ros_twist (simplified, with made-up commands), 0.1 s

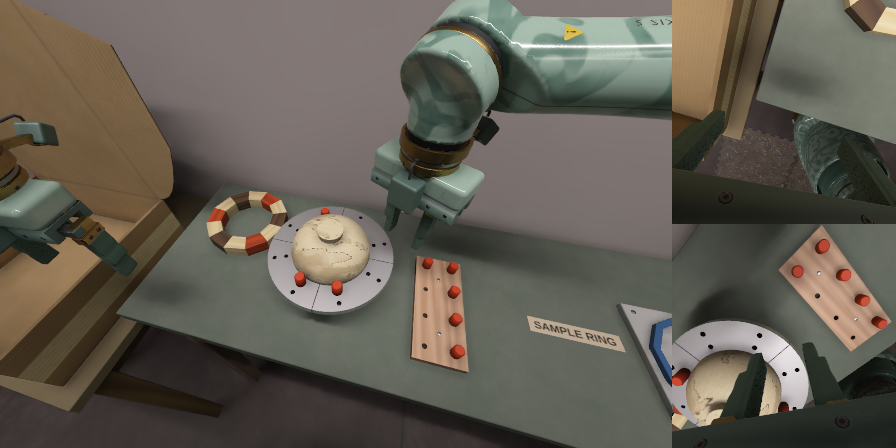R 490 -51 148, -1 1 -100, -59 -81 0, 36. L 379 370 149, 0 0 -100, 0 -100 0, 110. Base. Camera 248 12 430, 65 10 -76, 15 -99 0

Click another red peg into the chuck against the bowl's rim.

right_twist: {linear: {x: 0.065, y: -0.143, z: -0.164}, angular: {x: -0.01, y: 0.02, z: -0.28}}
right_gripper: {position: 0.036}
left_twist: {linear: {x: 0.000, y: 0.000, z: 0.000}, angular: {x: 0.00, y: 0.00, z: 0.00}}
left_gripper: {position: 0.110}
cmd_vel: {linear: {x: 0.000, y: 0.000}, angular: {z: 0.00}}
